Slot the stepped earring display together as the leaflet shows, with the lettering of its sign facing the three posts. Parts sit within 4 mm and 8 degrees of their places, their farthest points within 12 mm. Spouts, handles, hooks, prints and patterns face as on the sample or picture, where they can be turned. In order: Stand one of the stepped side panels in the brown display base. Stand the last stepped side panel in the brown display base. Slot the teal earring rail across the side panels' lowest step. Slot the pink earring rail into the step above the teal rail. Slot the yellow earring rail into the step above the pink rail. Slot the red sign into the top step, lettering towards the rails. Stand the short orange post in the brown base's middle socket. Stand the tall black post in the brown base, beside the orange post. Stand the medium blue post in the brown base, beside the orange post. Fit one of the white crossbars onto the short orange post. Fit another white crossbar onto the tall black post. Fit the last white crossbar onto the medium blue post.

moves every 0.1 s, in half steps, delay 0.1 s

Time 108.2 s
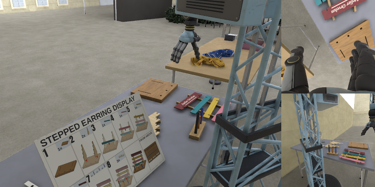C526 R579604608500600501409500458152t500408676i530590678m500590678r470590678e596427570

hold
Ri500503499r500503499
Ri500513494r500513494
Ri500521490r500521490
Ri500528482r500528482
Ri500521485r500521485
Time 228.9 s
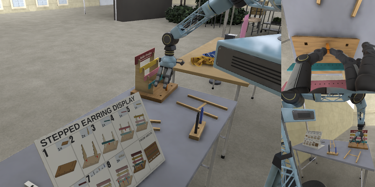C526 R547640589498600495451495413004t500485675i530612667m500513678r470613667e616502528

R500520498
R502524496
R502528496t500503499i500501499m500492498
R500502502
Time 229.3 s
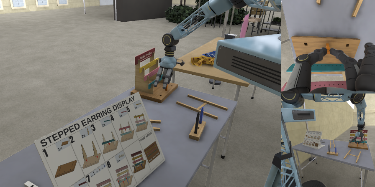C526 R547641590498600496451495413005t500486675i530615665m500514677r470616664e615503528

R498500500t500505499i500499500m500489497
Rt500506498i500498501r500502498
Rt500507498i500498502m500489496
Ri500498502
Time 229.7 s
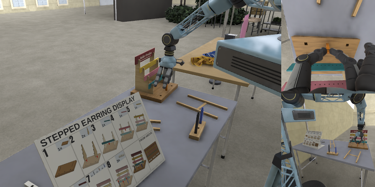C526 R547640590498600496451495413005t500485675i530614665m500513677r470614666e615502528

Rr500503498
R502504498t500505498m500492497r500503498
Rt500502499i500501499m500497499r500501499
R500506498t500499500m500501500
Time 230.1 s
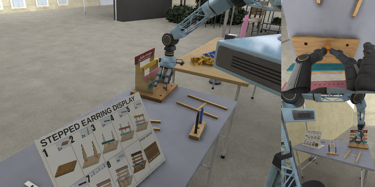C526 R547640589498600496451495413005t500485675i530612667m500513678r470615665e615502528

R500504498r500499501
R500502498t500499500m500501500
R500500500t500498500m500501500
R500498500t500496500m500503500
Rt500493500i500504497m500506500r500503498
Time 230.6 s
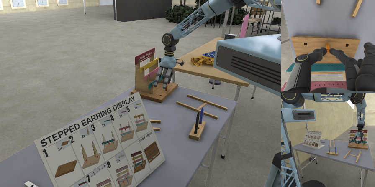C526 R547640589498600495451495413009t500483675i530614665m500515678r470614666e615502528

Rt500493500i500507495m500506500r500507495
Rt500496500i500508494r500507494
Ri500507495r500506495
R500496500i500504496r500505495
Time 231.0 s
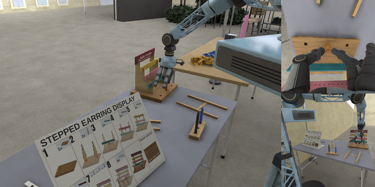C526 R547640589498600495451495413021t500477675i530621661m500521678r470620661e615502528

R500476500i500503498r500504497
R502454494i500502498
R508446464r500505496
R514452430i500502498r500504496
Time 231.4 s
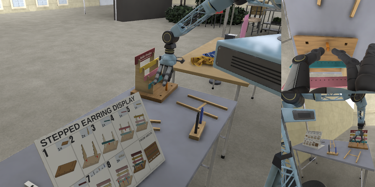C526 R547634588498600496451495413022t500477675i530624658m500521678r470622660e618493528

R519466400498498500500r500502498e538422490
R523478384e536424486
R525486378e524428484
R525486376e514430482
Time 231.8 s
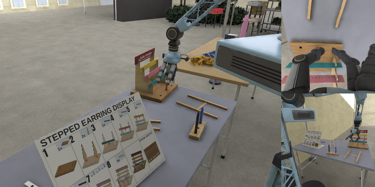C526 R552627566498600496452495412022t500477675i530625657m500521678r470625657e624476525

R523488374498498500500
R523488376
R525488376
R525488376496498500500e482442478
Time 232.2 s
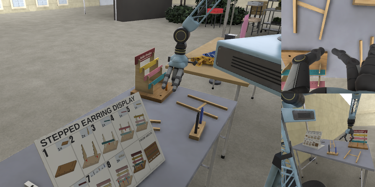C526 R557624539497600496453495412022t500477675i530625657m500521678r470625657e622460520

R523488376e476448478
R523488378e460446476
R523488380e446446472
R523488382498498500500e438452470
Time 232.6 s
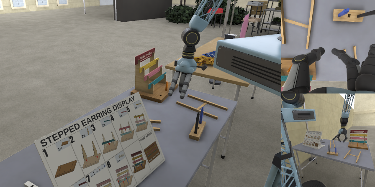C526 R562622513497600495453494412022t500477675i530625657m500521678r470625657e612447514

R523490390e454468476
R519490400e500494496
R519492404e534514512
R521492400e542526520
